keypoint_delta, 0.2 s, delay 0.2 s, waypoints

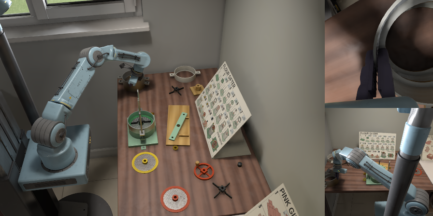R -227 1096 1452, -42 90 6, 14 0 99, 3. Camera 1153, -2 67 75, 100 4 0

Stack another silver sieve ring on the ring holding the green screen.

R500485501501499503499499494
